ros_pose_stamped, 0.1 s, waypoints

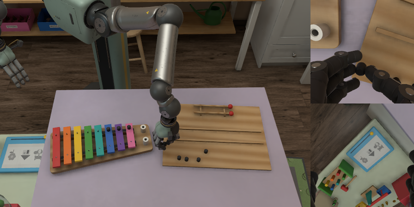R 483 40 204, 0 0 -100, 0 100 0, 126, tips 0 -75 145, 23 74 147, 0 74 147, -23 74 147. L 277 719 78, 3 -3 -100, -76 65 -4, 11, tips 0 12 144, 23 -9 145, 0 -16 147, -23 -10 145. Base. Camera 845 1113 1210, -49 -38 -79, -63 78 1
right_pose: {position: {x: 0.4834, y: 0.0402, z: 0.2044}, orientation: {x: 0.000, y: -1.000, z: 0.001, w: 0.001}}
right_gripper: {position: 0.1261}
right_thumb: {thumb_x: 0.0000, thumb_y: -0.0753, thumb_z: 0.1451}
right_index: {index_x: 0.0230, index_y: 0.0736, index_z: 0.1467}
right_middle: {middle_x: 0.0000, middle_y: 0.0736, middle_z: 0.1467}
right_ring: {ring_x: -0.0230, ring_y: 0.0736, ring_z: 0.1467}
left_pose: {position: {x: 0.2769, y: 0.7187, z: 0.0781}, orientation: {x: -0.418, y: 0.908, z: -0.018, w: 0.006}}
left_gripper: {position: 0.0111}
left_thumb: {thumb_x: 0.0000, thumb_y: 0.0125, thumb_z: 0.1437}
left_index: {index_x: 0.0230, index_y: -0.0094, index_z: 0.1449}
left_middle: {middle_x: 0.0000, middle_y: -0.0163, middle_z: 0.1472}
left_ring: {ring_x: -0.0230, ring_y: -0.0095, ring_z: 0.1447}
base: {forward: 0.0000, left: 0.0000, turn_left: 0.000}

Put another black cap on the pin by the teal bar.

right_pose: {position: {x: 0.4840, y: 0.0400, z: 0.2040}, orientation: {x: 0.000, y: -1.000, z: 0.001, w: 0.001}}
left_pose: {position: {x: 0.2978, y: 0.6794, z: 0.0994}, orientation: {x: -0.419, y: 0.908, z: -0.019, w: 0.006}}
left_gripper: {position: 0.0000}
left_thumb: {thumb_x: 0.0000, thumb_y: 0.0068, thumb_z: 0.1417}
left_index: {index_x: 0.0230, index_y: -0.0089, index_z: 0.1448}
left_middle: {middle_x: 0.0000, middle_y: -0.0057, middle_z: 0.1436}
left_ring: {ring_x: -0.0230, ring_y: -0.0091, ring_z: 0.1446}
base: {forward: -0.0003, left: 0.0003, turn_left: 0.000}
